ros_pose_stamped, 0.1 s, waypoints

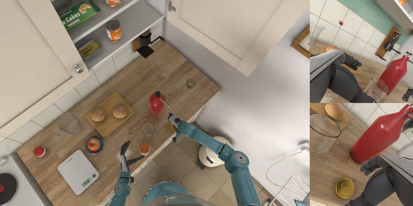R 549 35 987, -1 0 -100, 87 50 -1, 85, tips 15 -3 125, 21 97 126, 4 97 125. L 376 259 1049, 72 -64 -27, -68 -73 -8, 96, tips 15 12 123, 21 -105 124, 4 -106 125. Camera 181 155 2279, 37 0 -93, 3 -100 1
right_pose: {position: {x: 0.5495, y: 0.0346, z: 0.9871}, orientation: {x: -0.501, y: -0.866, z: 0.005, w: 0.003}}
right_gripper: {position: 0.0853}
right_thumb: {thumb_x: 0.0150, thumb_y: -0.0034, thumb_z: 0.1246}
right_index: {index_x: 0.0210, index_y: 0.0970, index_z: 0.1255}
right_middle: {middle_x: 0.0042, middle_y: 0.0969, middle_z: 0.1252}
left_pose: {position: {x: 0.3758, y: 0.2586, z: 1.0490}, orientation: {x: 0.734, y: -0.312, z: 0.573, w: 0.191}}
left_gripper: {position: 0.0960}
left_thumb: {thumb_x: 0.0151, thumb_y: 0.0120, thumb_z: 0.1230}
left_index: {index_x: 0.0213, index_y: -0.1052, index_z: 0.1244}
left_middle: {middle_x: 0.0036, middle_y: -0.1056, middle_z: 0.1251}

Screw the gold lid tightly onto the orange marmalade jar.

right_pose: {position: {x: 0.5548, y: 0.0435, z: 0.9837}, orientation: {x: -0.502, y: -0.865, z: -0.002, w: 0.001}}
right_gripper: {position: 0.0868}
right_thumb: {thumb_x: 0.0152, thumb_y: -0.0029, thumb_z: 0.1246}
right_middle: {middle_x: 0.0042, middle_y: 0.0974, middle_z: 0.1252}
left_pose: {position: {x: 0.3396, y: 0.2588, z: 1.0225}, orientation: {x: 0.723, y: -0.264, z: 0.601, w: 0.218}}
left_thumb: {thumb_x: 0.0152, thumb_y: 0.0114, thumb_z: 0.1234}
left_index: {index_x: 0.0213, index_y: -0.1053, index_z: 0.1248}
left_middle: {middle_x: 0.0037, middle_y: -0.1052, middle_z: 0.1256}
